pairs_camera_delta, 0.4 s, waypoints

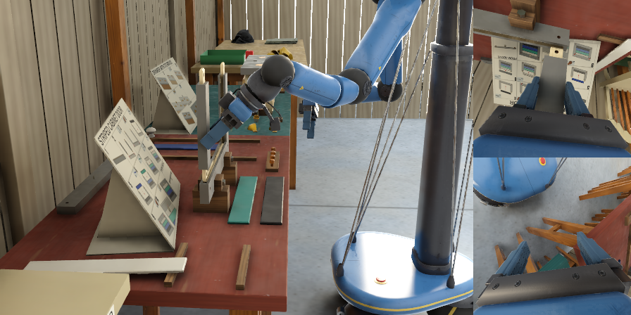R 287 -105 2164, -12 95 -27, -28 -30 -91, 94. L -64 -44 1273, -70 66 28, -9 30 -95, 49. Base. Camera 555, -1 -95 -30

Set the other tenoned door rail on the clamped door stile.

R: position x=+0 y=+0 z=+0 | L: position x=+0 y=+9 z=+2 rotation rx=+0.0 ry=+0.0 rz=+0.1 grip=-10 | base forward=+0 left=+0 turn_left=+0.0
